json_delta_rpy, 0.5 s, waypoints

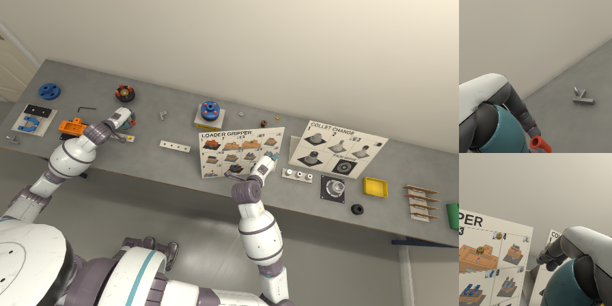R 567 -517 246, 30 -17 -94, 81 -48 35, 119, tips 21 -14 152, 30 130 154, 6 130 155. L 704 192 88, 27 -1 -96, -96 4 -27, 5, tips 21 -39 153, 24 -75 155, 9 -55 79. Base. Camera 231 -329 1169, 37 -3 -93, 20 -97 11

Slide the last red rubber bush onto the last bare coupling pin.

{"right": {"position": {"x": 0.2, "y": 0.0, "z": -0.8}, "thumb": {"thumb_x": -0.1, "thumb_y": 0.1, "thumb_z": 0.0}, "index": {"index_x": 0.0, "index_y": -0.1, "index_z": 0.0}}, "left": {"position": {"x": 81.9, "y": 47.9, "z": 50.0}, "rotation": {"roll": 0.7, "pitch": 3.2, "yaw": 4.1}, "grip": 0.00, "thumb": {"thumb_x": 0.8, "thumb_y": -9.1, "thumb_z": -2.3}, "index": {"index_x": 0.9, "index_y": 8.9, "index_z": -2.6}, "middle": {"middle_x": 0.0, "middle_y": 0.1, "middle_z": -0.1}}, "base": {"forward": -0.3, "left": 0.3, "turn_left": 0.0}}
